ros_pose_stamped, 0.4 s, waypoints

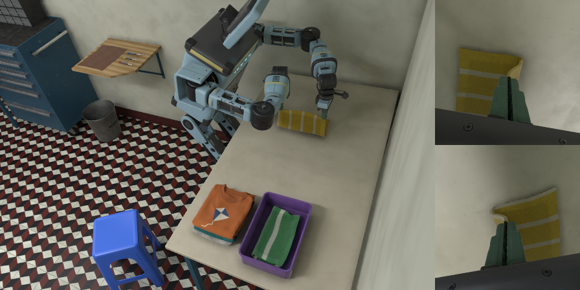R 341 35 895, 0 0 -100, -2 100 0, 2. L 567 46 897, 1 0 -100, 3 -100 0, 3. Base. Camera 926 -1304 2118, -43 56 -70, 86 50 -13
right_pose: {position: {x: 0.3413, y: 0.0354, z: 0.8952}, orientation: {x: -0.010, y: 1.000, z: -0.001, w: 0.001}}
right_gripper: {position: 0.0024}
left_pose: {position: {x: 0.5672, y: 0.0461, z: 0.8965}, orientation: {x: 1.000, y: 0.017, z: 0.006, w: 0.001}}
left_gripper: {position: 0.0026}
base: {forward: 0.0000, left: 0.0000, turn_left: 0.000}

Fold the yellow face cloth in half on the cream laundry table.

right_pose: {position: {x: 0.3396, y: 0.0638, z: 0.8739}, orientation: {x: -0.009, y: 1.000, z: -0.001, w: 0.002}}
right_gripper: {position: 0.0000}
left_pose: {position: {x: 0.5661, y: 0.0740, z: 0.8749}, orientation: {x: 1.000, y: 0.014, z: -0.001, w: 0.003}}
left_gripper: {position: 0.0000}
